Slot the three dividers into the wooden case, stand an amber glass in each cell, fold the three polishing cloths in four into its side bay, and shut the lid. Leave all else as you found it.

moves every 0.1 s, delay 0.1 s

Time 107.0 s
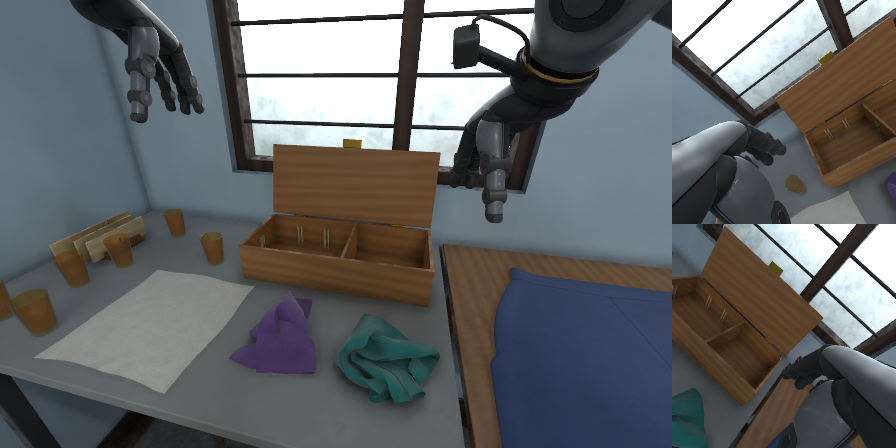C526 R543534340500600500509500600096t517487622i529606624m506607625r482607621e606528271 L439511360501600500490500400096t517513622i529394623m506393625r482393621e395522281 E506526

hold
E510503
E535512
E568522
E595531
E606535
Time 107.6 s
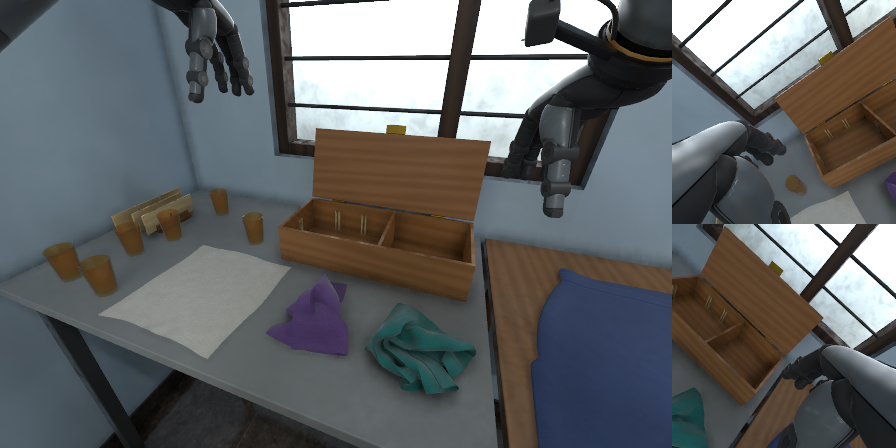C530 R568533326500600501532500595096t517487622i529606624m506607625r482607621e614526244 L472509371501600500467500406096t517513622i529394623m506393625r482393621e411520304 E519530

E597532
E570523
hold
hold
hold
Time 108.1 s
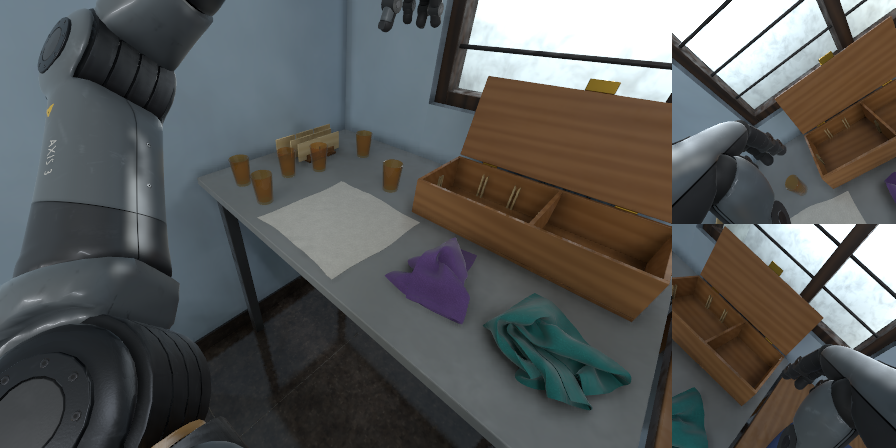C537 R598530296500600501564500577096t517487622i529606624m506607625r482607621e612523203 L525506371501600500436500423096t517513622i529394623m506393625r482393621e444518330 E540537

hold
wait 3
E489505
E464519
E431537
E403552
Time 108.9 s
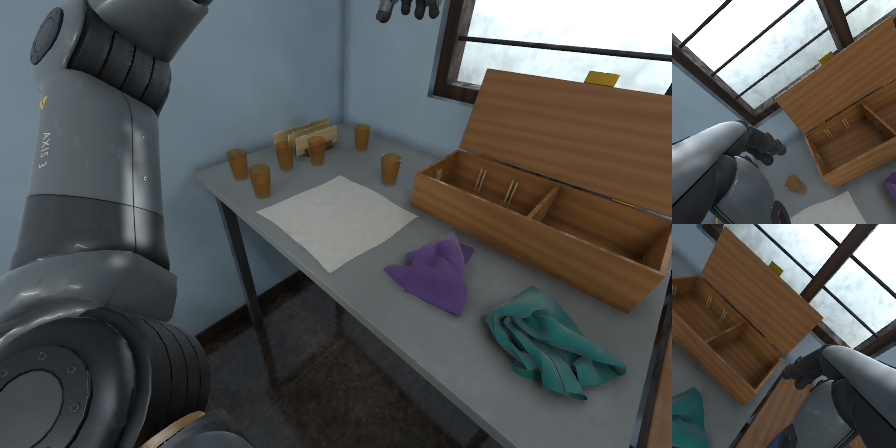C540 R593529304500600501557500582096t517487622i529606624m506607625r482607621e614522213 L513505373501600500442500418096t517513622i529394623m506393625r482393621e436517326 E535540

E389560
E395557
E420543
hold
hold
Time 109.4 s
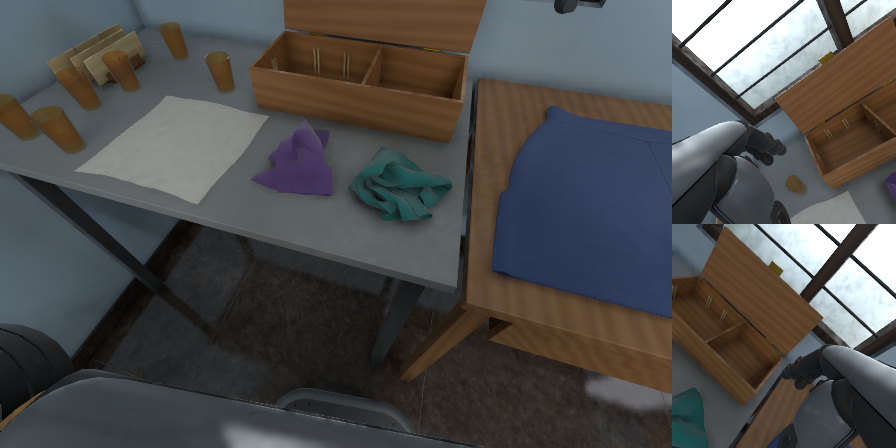C556 R542523344500600500509500600096t517487622i529606624m506607625r482607621e606516275 L439499364501600500491500400096t517513622i529394623m506393625r482393621e395511285 E505556

hold
hold
hold
hold
hold
L501506496500498500500t500499500r500503500
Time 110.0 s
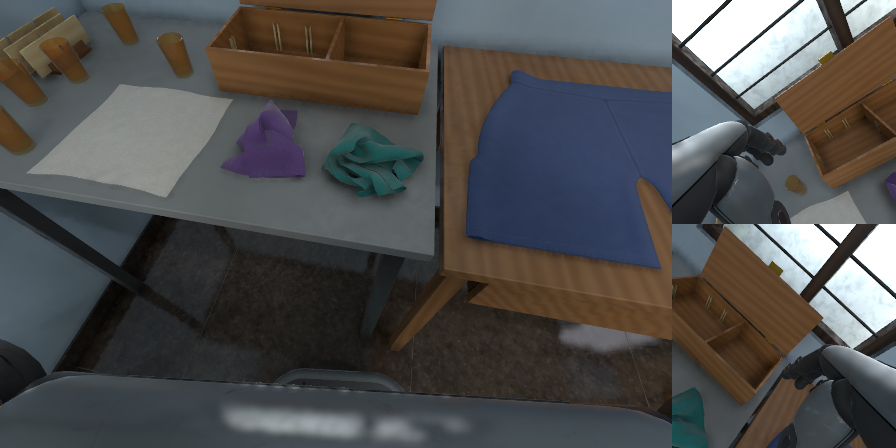C557 R537523346500600500505500600096t517487622i529606624m506607625r482607621e604516280 L433499362501600500495500400096t517513622i529394623m506393625r482393621e393510281 E503557

L503513491500495500500t500494502i500503501m500502500r501506500
L505519487500492500500t500499501i500502501r500502500
L505523485500491500500t500495501i499507501m500507500r500505500
L506526484500490500500t500495501i499507501m500511500r500505500
L506526483499490500500t500492501i499506500m500512500r501507500
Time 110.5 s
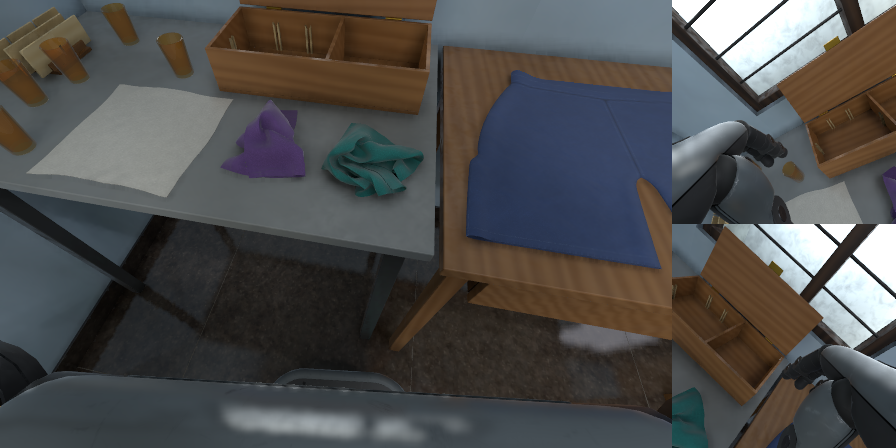C557 R537523346500600500505500600096t517487622i529606624m506607625r482607621e604516280 L436510355500600501510501400090t517508623i528403626m506400625r483400621e387514275 E503557

L506526483499490500500t500490500i499506498m500505500r500505500
L506526483500490500500t500492500m500506500r501507500
L506525483500490500500i499507499m500505500r501511500
L506525484499490500500t500495499m500507500r501512500
L506525484499490500500t500491499i499506500m500510500r501510500
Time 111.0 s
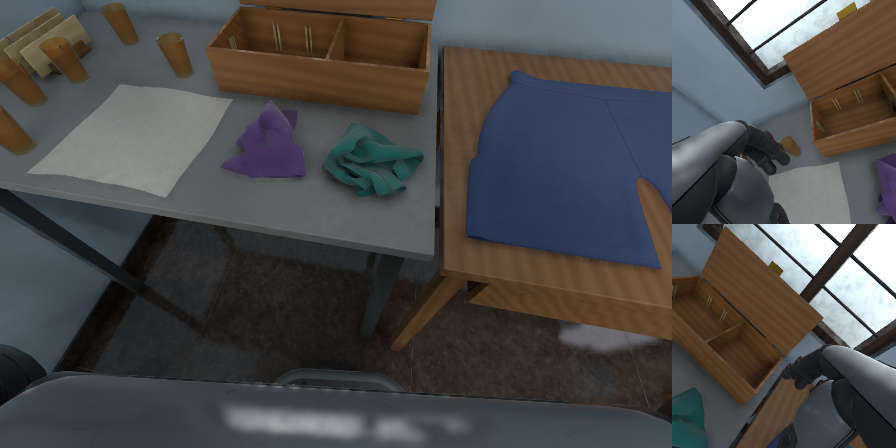C557 R537523346500600500505500600096t517487622i529606624m506607625r482607621e604516280 L439524346500600501529501404069t517496624i527412625m506411625r484414621e383517268 E503557

L506526484499490500500t500490500i499507500m500507500
L505526483500490500500t500490500i499511500m500510500r500505500
L505525483500490500500t500490500i499507500r500505500
L505522485499491500500t500492500i500505500r500505500
L505519488499493500500t500497500i500505500m500505500r500505500
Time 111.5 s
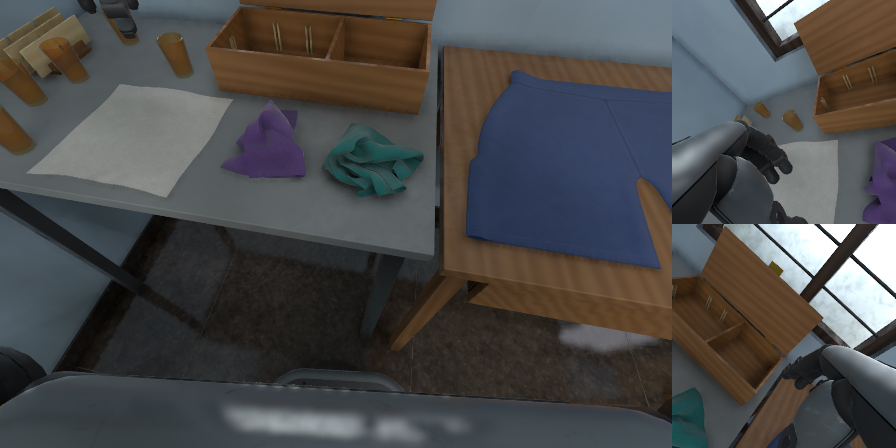C557 R537523346500600500505500600096t517487622i529606624m506607625r482607621e604516280 L442538337500600501547500412042t517482624i526423625m506423625r485423621e381518265 E503557

L504515491500494500500t500498500i500505500m500505500r500505500
L502510493500496500500t500497500i500505500m500505500r500505500
L501505496i500502500m500501500
Lt500488498i500506499m500503499
Lt500499500i500501500m500501500
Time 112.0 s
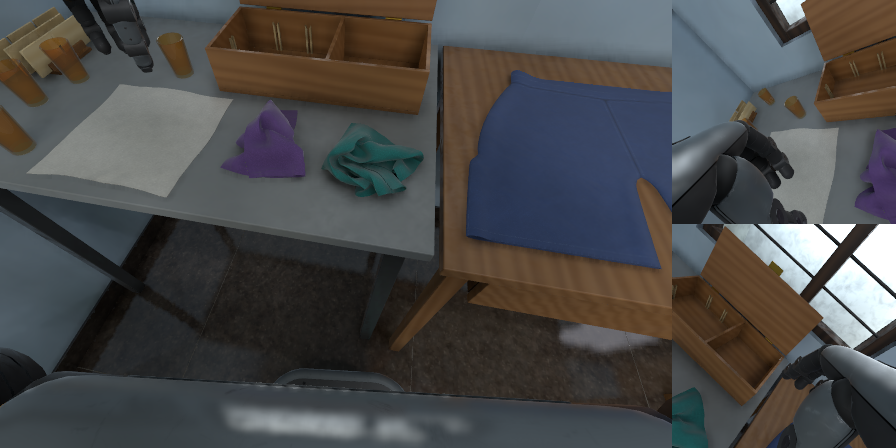C557 R537523346500600500505500600096t517487622i529606624m506607625r482607621e604516280 L443543334500600501552500415031t517476623i526429625m506428624r485429621e381519265 E503557

Lt500494499i500504500m500503500
Lt500504501i500498501m500500501
B500500505
Li500498500m500499500 B500500513
B500500524
L498500500500499500500 B500500534
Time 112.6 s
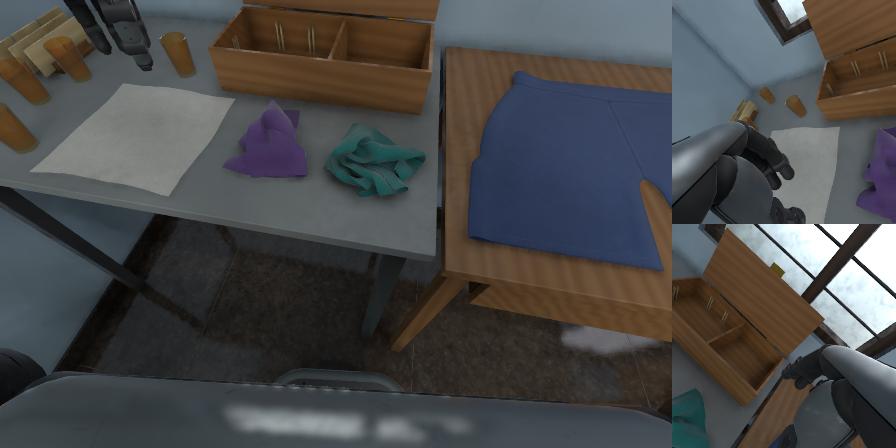C557 R537523346500600500505500600096t517487622i529606624m506607625r482607621e603516281 L443543334500600500552500415030t517476624i526430625m506430625r485429621e380519263 E503557

R498500500 B500500543
B500500550
B500500556
R499499500 B500500562
L499500499 B500500568
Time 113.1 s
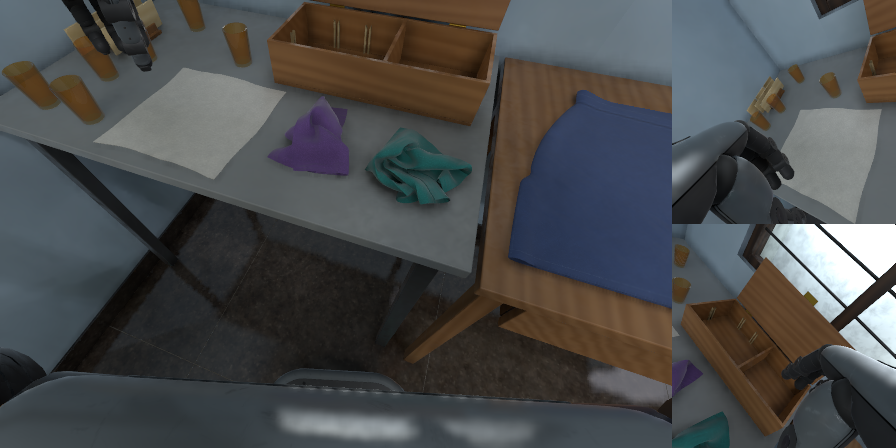C557 R537523346500600500505500600096t517487622i529606624m506607625r482607621e602516283 L443543334500600500553500415031t517477624i526430625m506429625r485429621e379519262 E503557

B500500573
B500500577
B500500579
B500500580
B500500581
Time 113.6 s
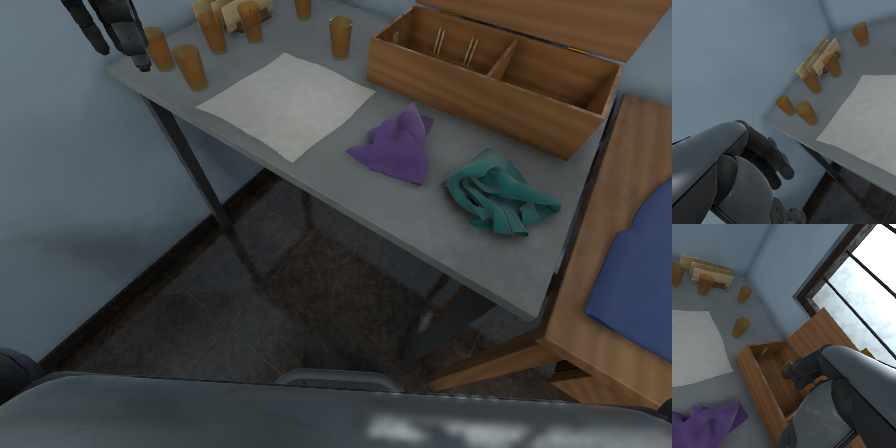C557 R537523346500600500505500600096t517487622i529606624m506607625r482607621e602516283 L443543334500600500553500415031t517477624i526430625m506429625r485429621e379519261 E503557

B500500580
B500500577
B500500573
B500500570
B500500564
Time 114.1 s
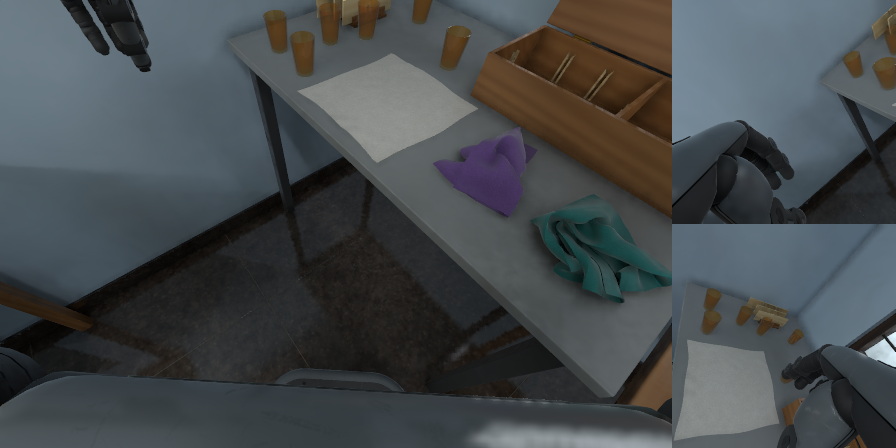C557 R537523346500600500505500600096t517487622i529606624m506607625r482607621e602516283 L443543334500600500553500415031t517477624i526430625m506429625r485429621e379519261 E503557

B500500558
B500500550
B500500542
L502499500 B500500534
R501500499 B500500525
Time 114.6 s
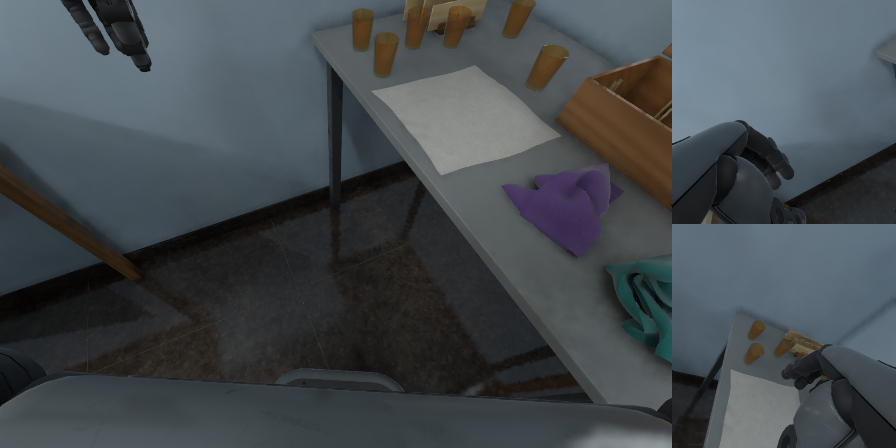C557 R537523346500600500505500600096t517487622i529606624m506607625r482607621e603516281 L443543334500600500553500415031t517477624i526430625m506429625r485429621e380519263 E503557

L501500500 B500500516
R502500500 L501500500
R502500500 B505500500
B515500499
B526500499
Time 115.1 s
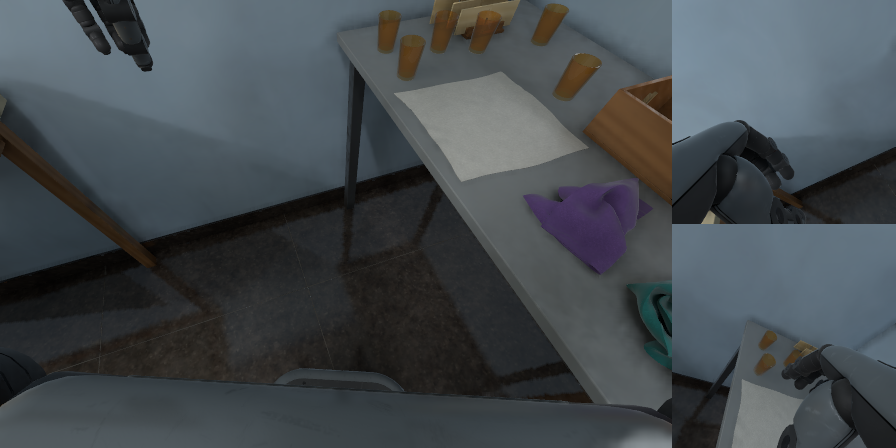C557 R537522346500600501505499600096t517487622i529606624m506607625r482607621e604516282 L443543334500600501553501415031t517477624i526430625m506429625r485429621e381519267 E503557

B536500499
B545500499
B553500500
B559500500
B563500500
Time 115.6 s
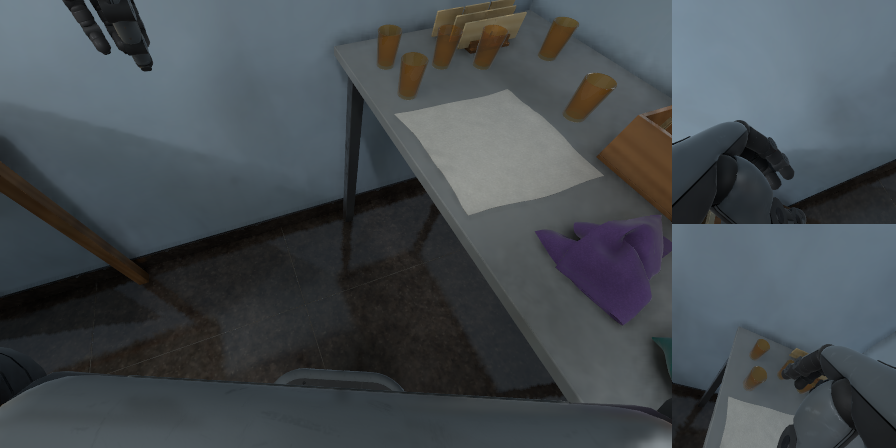C557 R537522346500600501505499600096t517487622i529606624m506607625r482607621e604516284 L443543334500600501553500415031t517477624i526430625m506429625r485429621e381519269 E503557

B565500500
B565500500
B563500500
B559500499
B554500499
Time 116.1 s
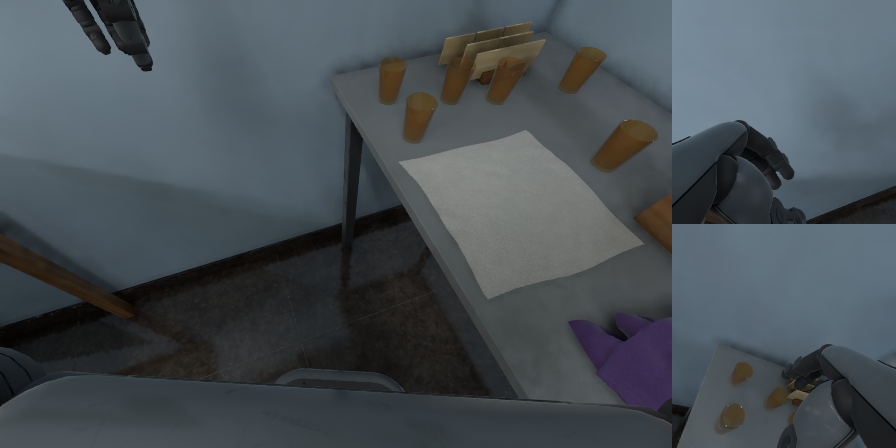C557 R537523346500600500505500600096t517487622i529606624m506607625r482607621e604516283 L443543334500600500553500415031t517477624i526430625m506429625r485429621e381519268 E503557

B546500500
B537500500
B528500500
B517500500
B506500499
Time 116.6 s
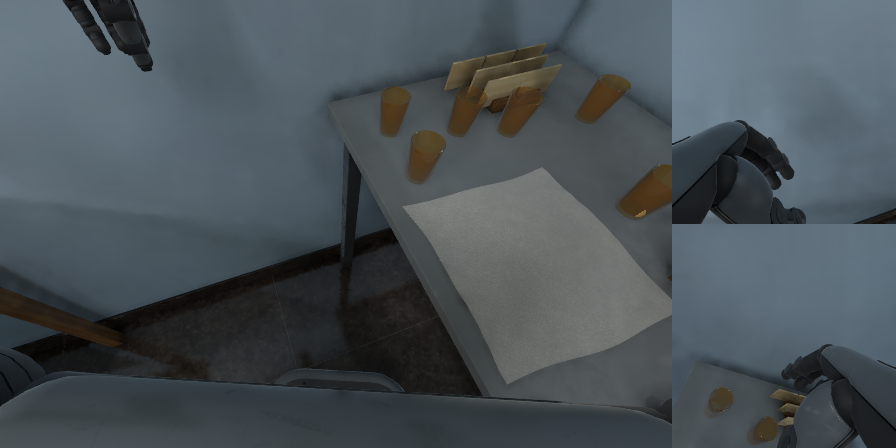C557 R537523346500600500505500600096t517487622i529606623m506607625r482607621e604516280 L443543334500600500553500415031t517477624i526430625m506429625r485429621e381519265 E503557

B500500495
B499500487
B500500477
L502501502 B500500468
R502501501 B500500460
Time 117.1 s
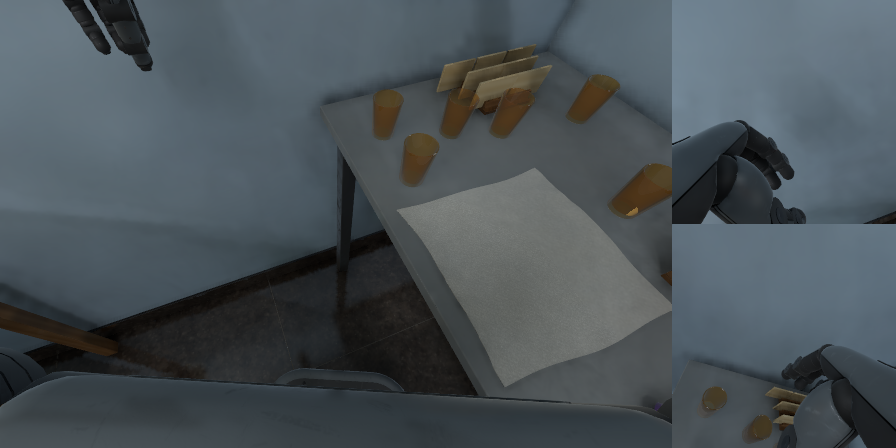C557 R537523346500600501505500600096t517487622i529606623m506607625r482607621e605516279 L443543334500600501553500415031t517477624i526430625m506429625r485429621e382519267 E503557

B500500453
R501499498 L501499499500501500500 B500500446
B500500440
R501500500 B500500435
B500500430
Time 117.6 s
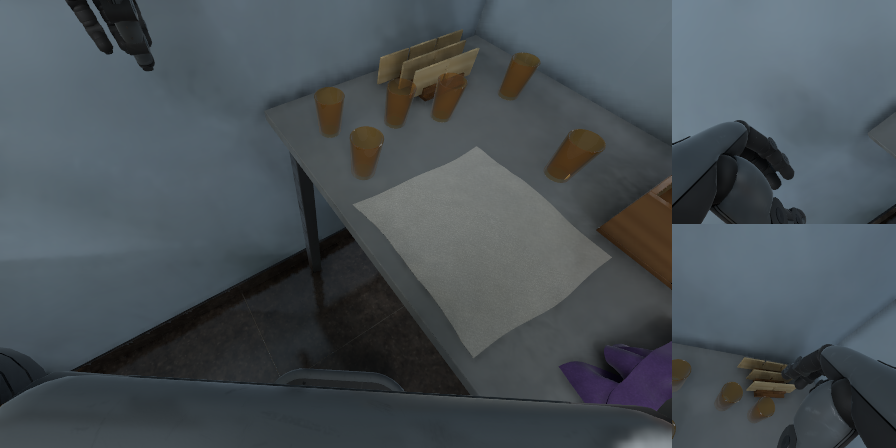C557 R538523346500600500505500600096t517487622i529606623m506607625r482607621e606516277 L443543334500600500552500415031t517477624i526430625m506429625r485429621e382519268 E503557

B500500426
B500500422
B500500419
R501500500 L501500500 B500500418
B500500419
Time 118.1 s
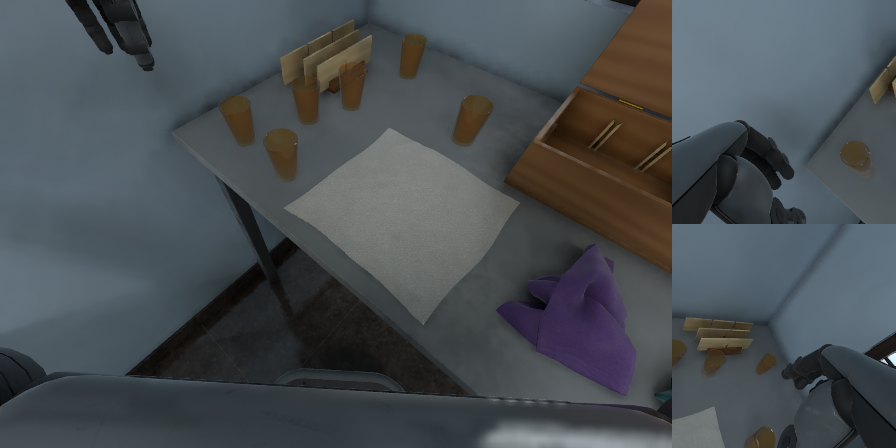C557 R538523346500600500505500600096t517487622i529606623m506607625r482607621e606516276 L443543334500600500552500415031t517477624i526430625m506429625r485429621e382519269 E503557

B500500419
B500500421
B500500423
B500500427
B500500431
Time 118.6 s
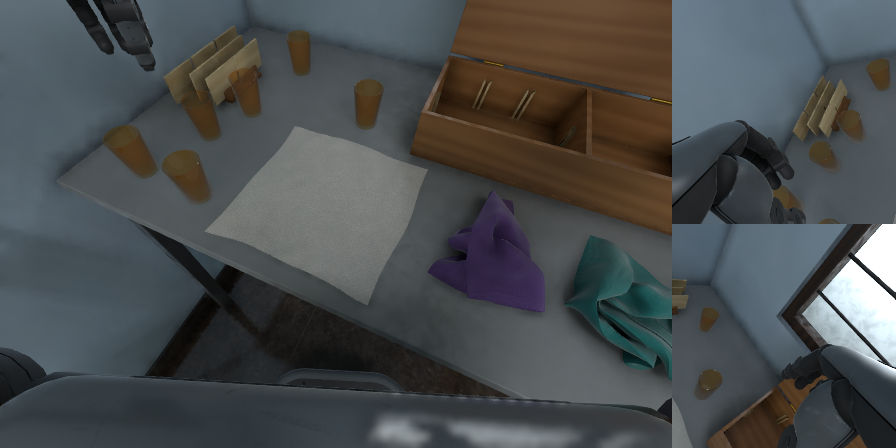C557 R538523346500600500505500600096t517487622i529606623m506607625r482607621e606516276 L444543334500600500552500415031t517477624i526430625m506429625r485429621e382519269 E503557

B500500438
B500500444
L499500500 B500500450
R499500500 B500500457
R499500500 L499500499 B500500466
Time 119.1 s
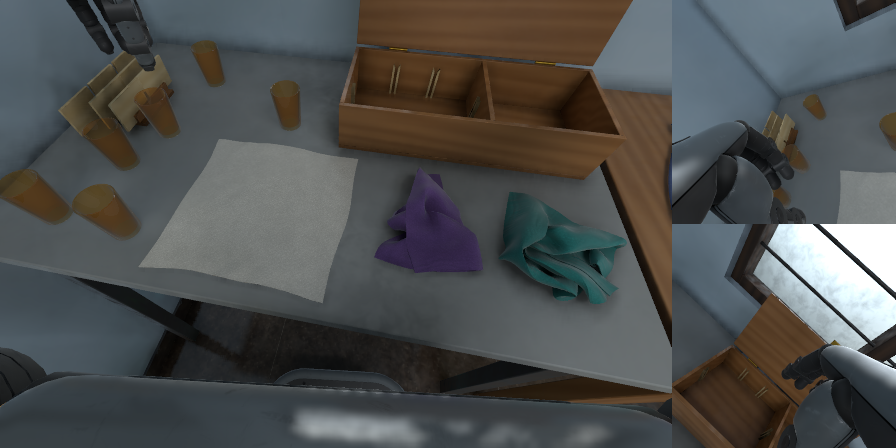C557 R538523346500600500505500600096t517487622i529606623m506607625r482607621e605516278 L444543334500600500552500415031t517477624i526430625m506429625r485429621e381519267 E503557

B500500474
R498499500 B500500482
R498499500 L498500500 B500500491
R499500500
hold
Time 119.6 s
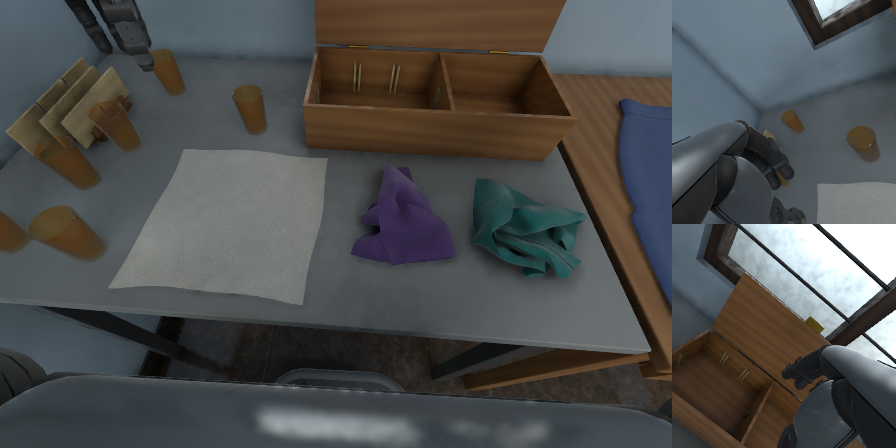C557 R537523346500600500505500600096t517487622i529606623m506607625r482607621e604516280 L443543334500600500552500415031t517477624i526430625m506429625r485429621e380519265 E503557

hold
hold
hold
E505492
E519469
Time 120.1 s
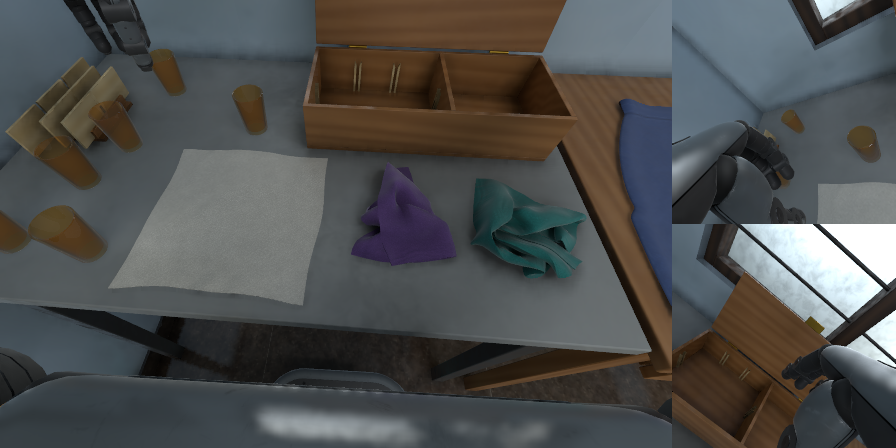C557 R538523346500600500505500600096t517487622i529606623m506607625r482607621e604516279 L443543334500600500552500414031t517477624i526430625m506429625r485429621e381519265 E503557

E537441
E549421
E549422
E535444
hold
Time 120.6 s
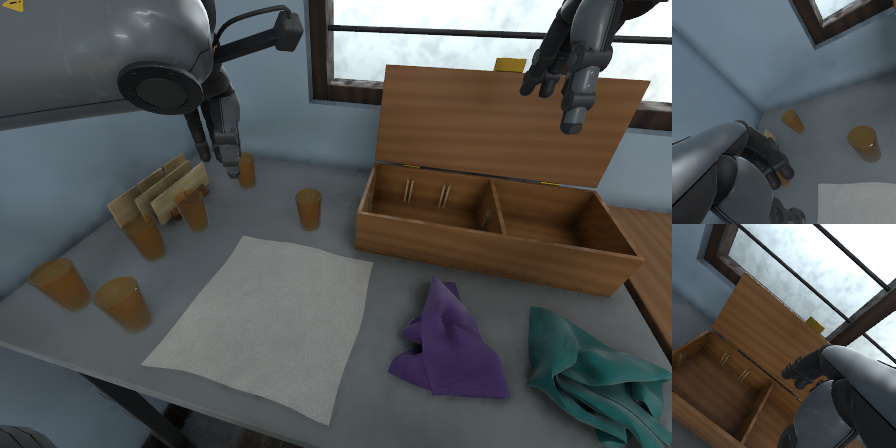C537 R562530331500600501527500596096t517487622i529606623m506607625r482607621e612523252 L467550340500600500532500405031t517477624i526430625m506429625r485429621e391526286 E516537

hold
hold
hold
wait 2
R505502498 L491502508500497500500
R511505497 L481505516500494500500i500501500m500501500r500501500
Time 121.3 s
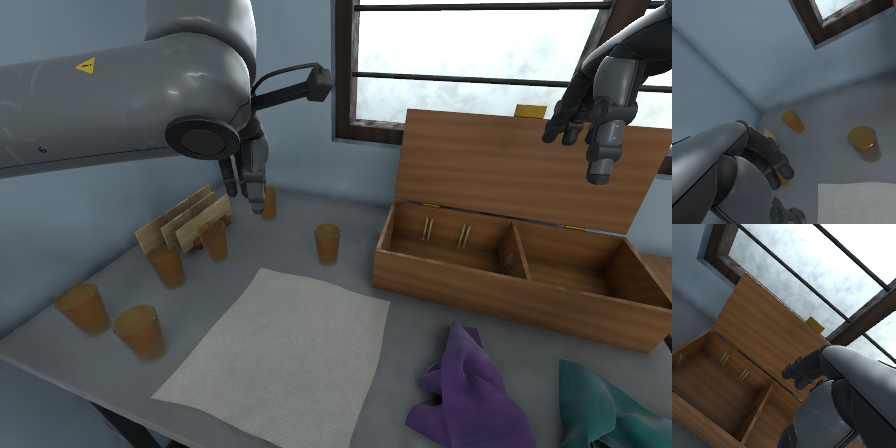C534 R565531329500600501529500596096t517487622i529606623m506607625r482607621e613525248 L470551341500600500530500405031t517477624i526430625m506429625r485429621e392528288 E517534

R514506497500499500500 L476506520500492500500
R515507496 L473506523500490500500t500499500r500501500
R517508495500499500500 L471508526500488500500r500501500
R518508495500498500500 L469508527500488501500t500498500i500501500r500501500
R518508495 L468508527501489501500m500501500
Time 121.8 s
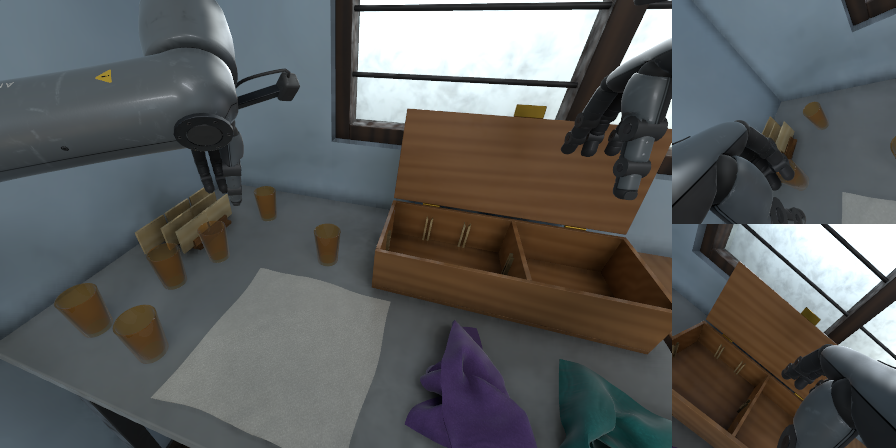C534 R573535327500600501527499596096t517487622i529606623m506607625r482607621e618528240 L455555354501600500547499412029t517476624i526431625m506430625r485430621e390530286 E517534

R518508496499499500500 L468508527501489500500m500501500r500501500
R518508495499499500500 L469508526500488500500i500501500m500501500
R518508495500499500500 L469508527500488501500r500501500
R518509495500499500500 L469508527501489501500i500501500m500501500r500501500
R518508496 L469508527501489500500t500499500r500501500
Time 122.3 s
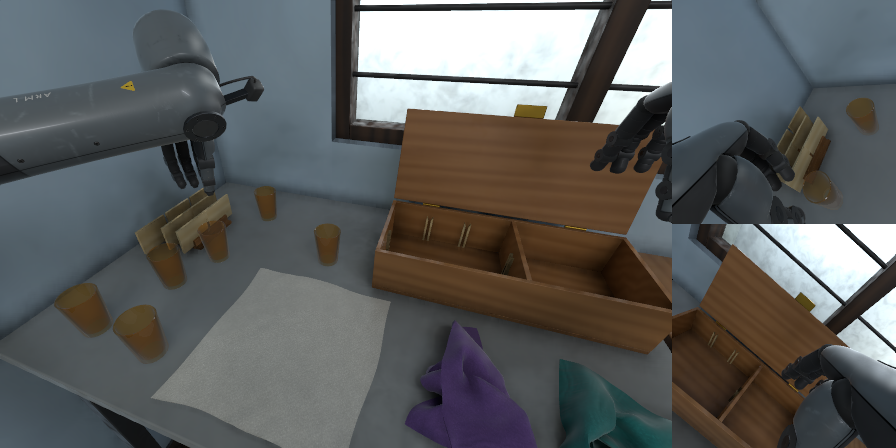C534 R583540324500600500525500597096t517487622i529606623m506607625r482607621e621531232 L437560369500600499565499424027t517475624i525432625m506431625r485431621e389533287 E517534

R518507496500499500500 L469508527501488500500i500501500m500501500r500501500
R518508495500498500500 L469508526500488501500r500501500
R518509495 L470510526500489501500t500495499i500503500m500501500e506502510
R519510496500499500500 L471512526501489501500t499499500i500501500r500501500
R520511496500498500500 L473516525501489500500m500501500
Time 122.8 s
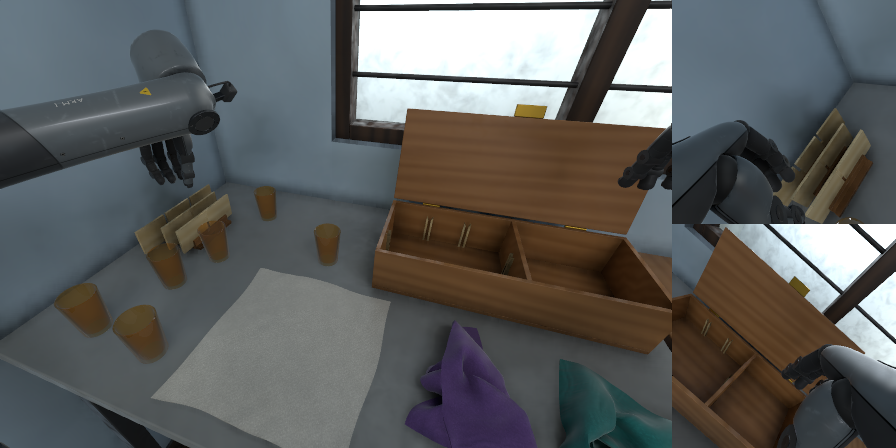C534 R593544322500600500523500597096t517487622i529606623m506607625r482607621e622533223 L420565384500600499580499440022t517472624i525434625m506433625r486433621e392534293 E517534

R520512496500497500500 L475521524501489500500t500501500r500501500
R520513496500496500500 L477523523501488501500m500501500
R520513496499496501500 L479524521501488501500
R519512497500496501500 L483523519501490500500
R517511497500497500500 L485520517500492500500i500501500
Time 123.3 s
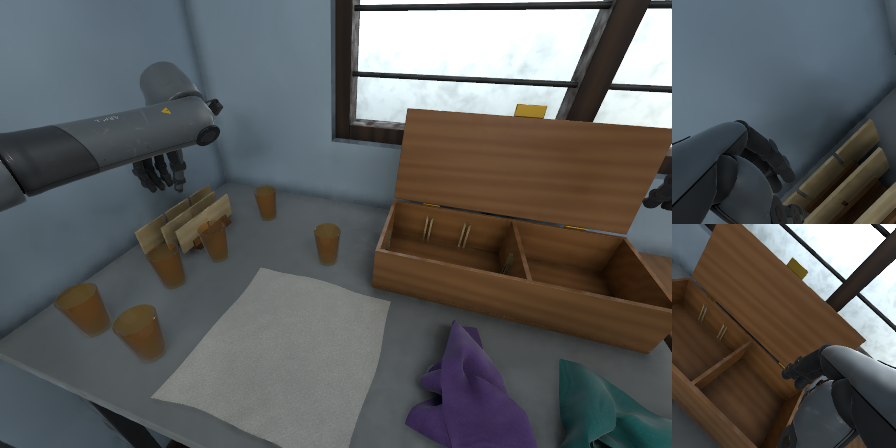C534 R605551320500600500516500599096t517487622i529606623m506607625r482607621e622534214 L407577396500600500592500460022t517473624i525434625m506434624r486434621e398540302 E517534

R513509497500498500500 L487517513500493500500t500499500m500501500
R510507498500498500500 L490513510501495501500
L494506506
R502501499
hold
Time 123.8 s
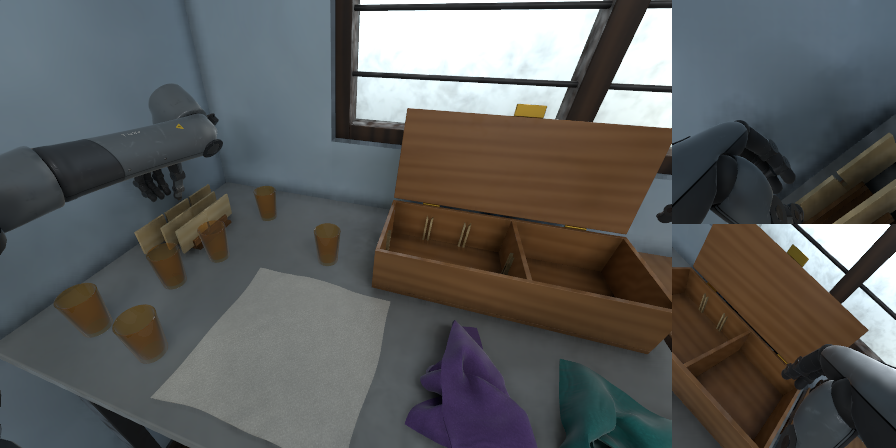C534 R610555319500600500512500599096t517487622i529606623m506607625r482607621e622534212 L402584402500600500595500468021t517472623i525435625m506435624r486434621e401542306 E517534

L500500499
L500501500
L500506502
L499510504
L499513505
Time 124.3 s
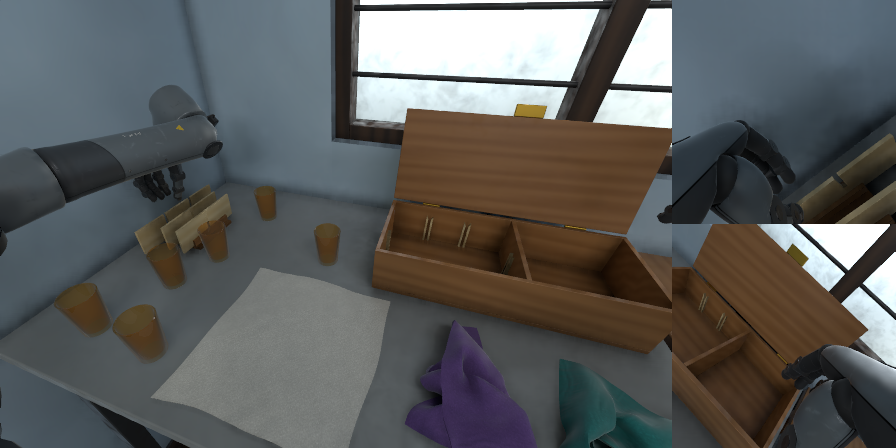C534 R610555319500600500513500599096t517487622i529606623m506607625r482607621e622534212 L402585403500600500595500468021t517472623i525435625m506435624r486434621e401543306 E517534

L499514505
L499515504e503501503
L500514503
L500510502
L499509501
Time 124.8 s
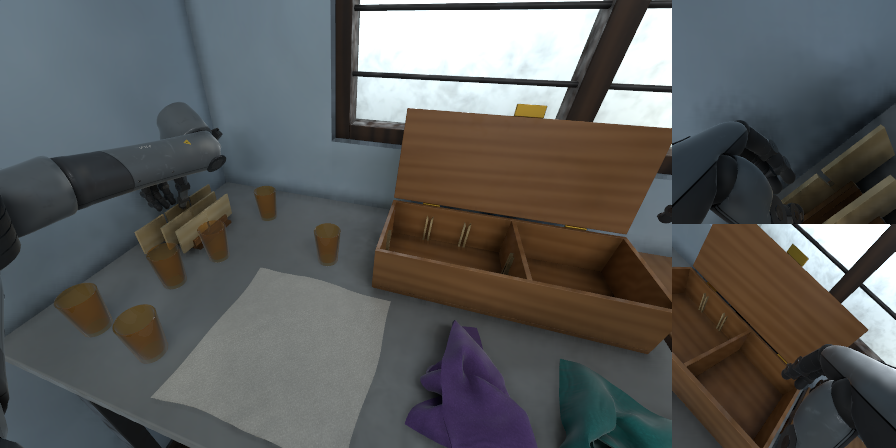C534 R610555319500600500513500599096t517487622i529606623m506607625r482607621e622534212 L401593405500600500595500468021t517472623i525435625m506435624r486434621e403545308 E517534

L499507500
L500506499
hold
R500500500 L500500500
hold
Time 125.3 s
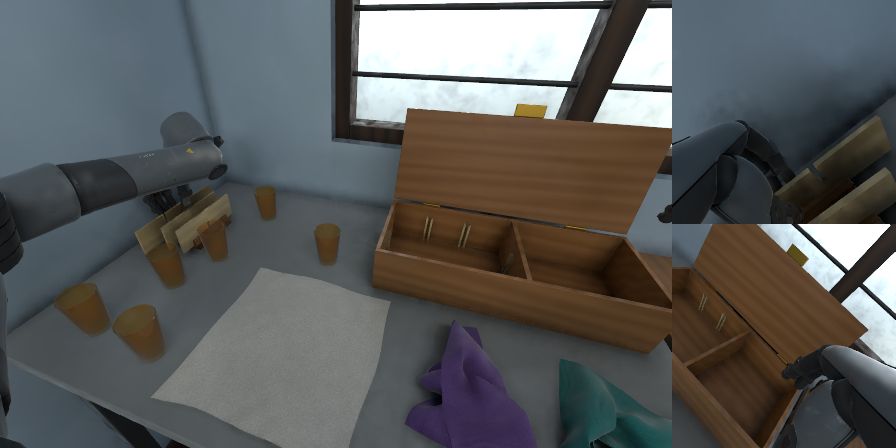C534 R610555319500600500513500599096t517487622i529606623m506607625r482607621e622534212 L401596405500600500595500468021t517472623i525435625m506435624r486434621e402546308 E517534

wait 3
Lt500496500i500505500m500505500r500505500
hold
Lt500496500i499505500m500505500r500505500
Lt500496500i499506500m500505500r500505500
Lt500496500m500505500r500505500
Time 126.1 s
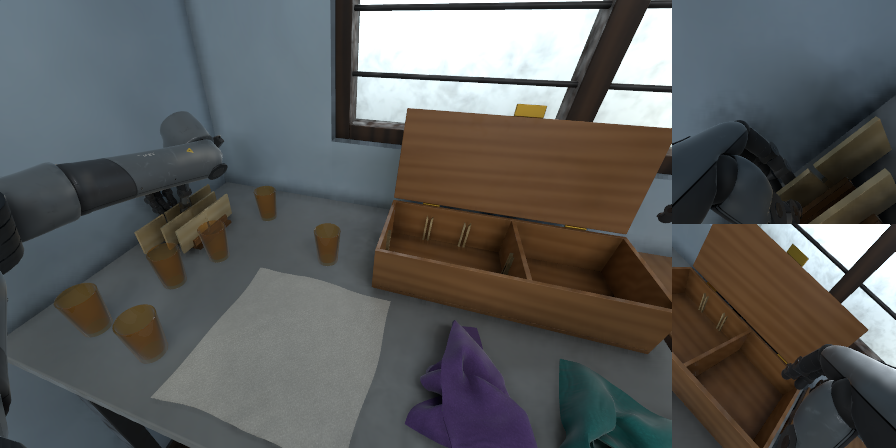C534 R610555319500600500513500599096t517487622i529606623m506607625r482607621e622534212 L401596405500600500595500468011t517468623i525440625m506440625r486439621e402546308 E517534

Lt500496500i499506500m500505500r500505500
Lt500496500i499506500m500505500r500505500
Lt499496500m500505500r500505500
Lt500495498i500504498m500501499r501506500
Lt502484494i499508496m500503498
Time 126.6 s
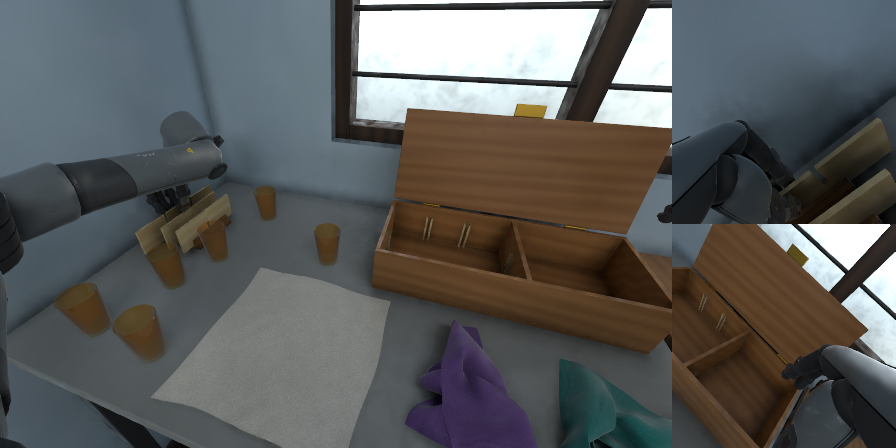C534 R610555319500600500513500599096t517487622i529606623m506607625r482607621e622534212 L401596405500600500595500468002t517465624i524446626m506446625r487446621e402546308 E517534

Lt503474488i499513493m500505496r500504498
Lt503473488i499514493m500506496r500505498
Li499515493m500507496
Li499516493m500507497r500505498
hold
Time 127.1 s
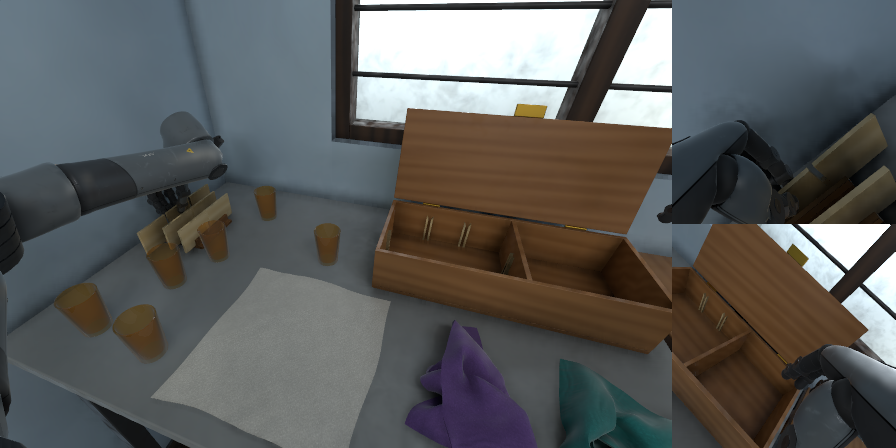C534 R610555319500600500513500599096t517487622i529606623m506607625r482607621e622534212 L401596405500600500595500468000t517462623i524446625m506446624r487448622e402546308 E517534

Lt504475489r500505498
hold
hold
L500497500
L500494500
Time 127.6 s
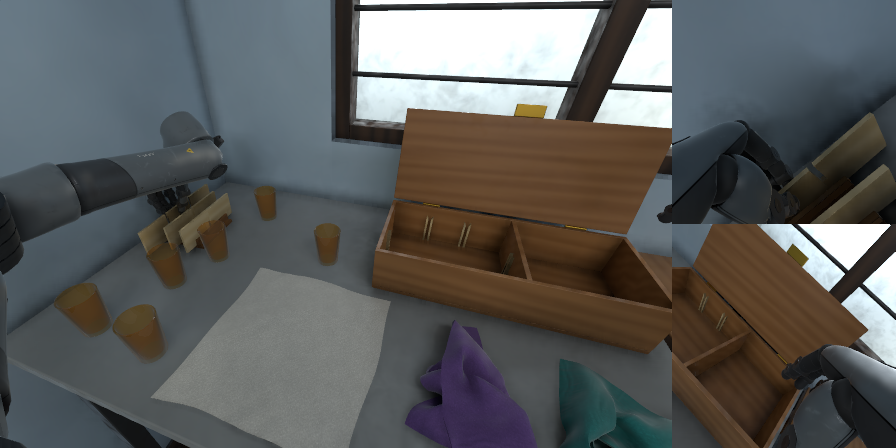C534 R610555319500600500513500599096t517487622i529606623m506607625r482607621e622534212 L401596405500600500595500468000t517462623i524446625m506447624r487448622e402546308 E517534

L500492500
L500491500
L500490500
L500489500
L500487500
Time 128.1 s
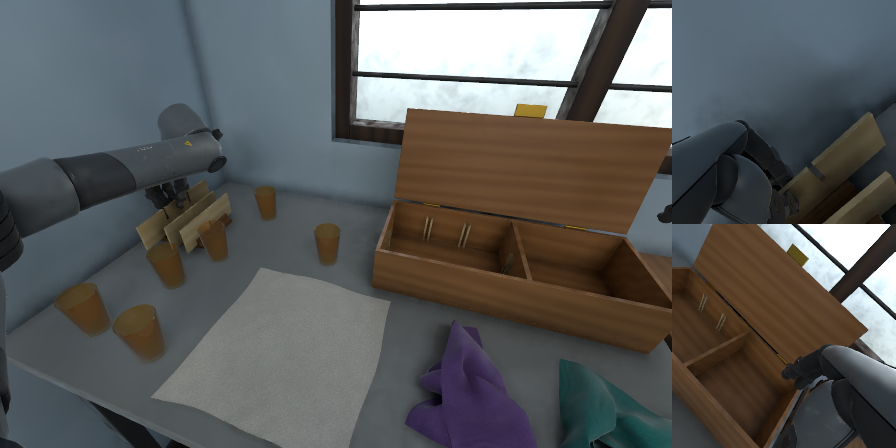C534 R610555319500600500513500599096t517487622i529606623m506607625r482607621e622534212 L401591405500600500595500468000t517462623i524446625m506447624r487449621e403544308 E517534

L500485500
L500483499
L500480499
L500478500
L500477500
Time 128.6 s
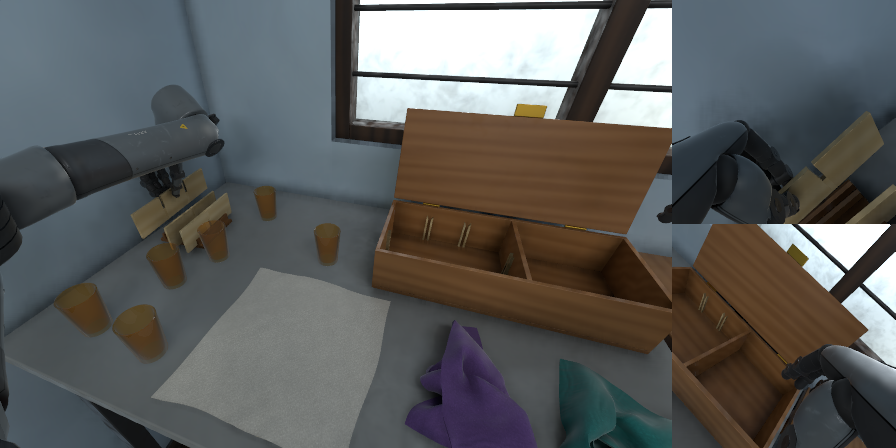C534 R610555319500600500513500599096t517487622i529606623m506607625r482607621e622534212 L401582405500600500595500468000t517462623i524446625m506447624r487449621e404542308 E517534

L500479500
L500482500m500506497r500505498
L500486500
L501489500
L501493500
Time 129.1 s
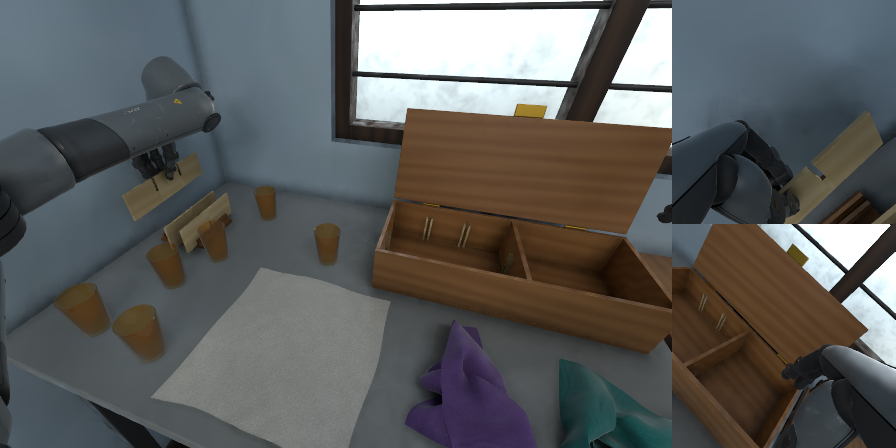C534 R610555319500600500513500599096t517487622i529606623m506607625r482607621e622534212 L401572405500600500595500468000t517462623i524446625m506447624r487449621e405540308 E517534

hold
hold
hold
L512498497500503500500
L526495493500506500500e496494495
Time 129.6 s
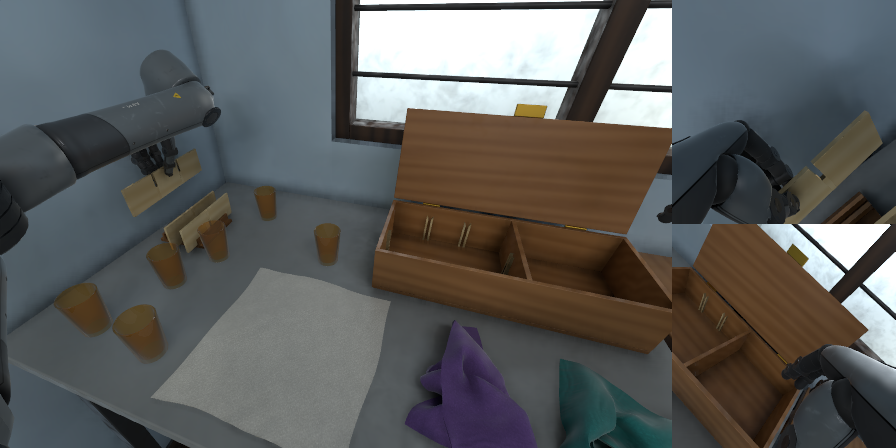C534 R610555319500600500513500599096t517487622i529606623m506607625r482607621e622534212 L403571405500600500594500466000t517462623i524446625m506447624r487450621e405539308 E517534

L534492490500510500500e495492494
L538491489500512499500e495494494
L542491489499513499500e498496497
L544491489499513500500e501495499
L545491488500513500500
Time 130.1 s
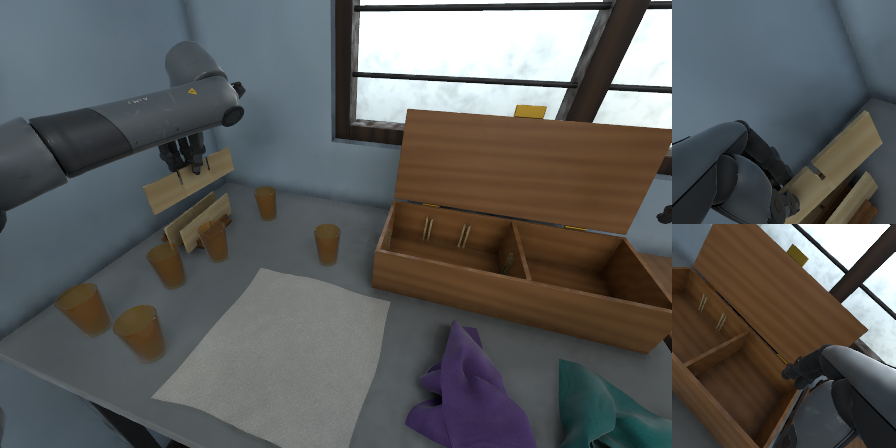C534 R610555319500600500513500599096t517487622i529606623m506607625r482607621e622534212 L425566399500600500584500446000t517462623i524446625m506447624r487450621e403536306 E517534

L545491488500513499500
L544493488500514499500
L543495489499514500500
L543496489499514500500
L544497489500515499500e507496504
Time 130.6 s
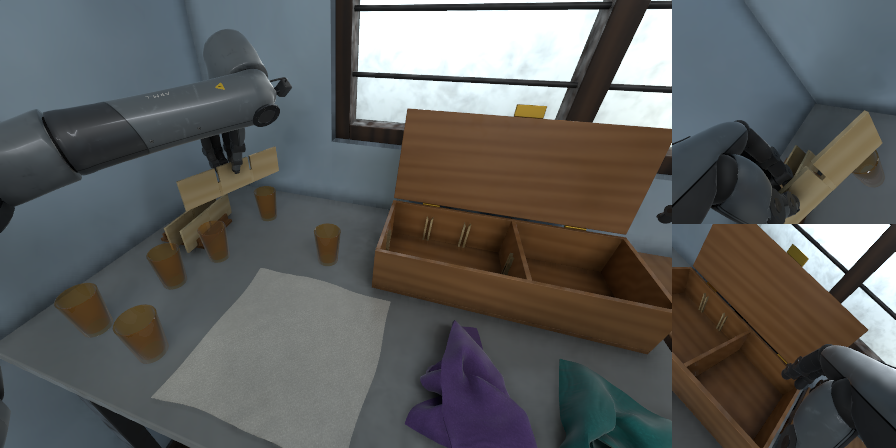C534 R610555319500600500513500599096t517487622i529606623m506607625r482607621e622534212 L449563393500600500567500426000t517462623i524446625m506447624r487450621e406535308 E517534

L544499489500516499500m500505498e507496504
L543500489500516500500
L543500489500516500500
L543500489500516499500
L542499489499515499500
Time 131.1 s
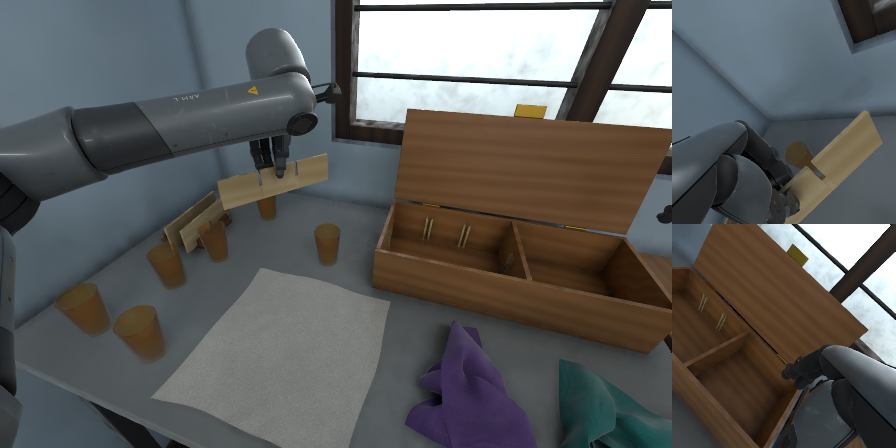C534 R610555319500600500513500599096t517487622i529606623m506607625r482607621e622534212 L474563386500600500542500409000t517462623i524446625m506447624r487450621e411535311 E517534

L542500489499515500500e514498508
L544500489500516500500e515498508
L543500489500516500500e516499508
L542499490500515499500e517499508
L542499490500515499500r500505497
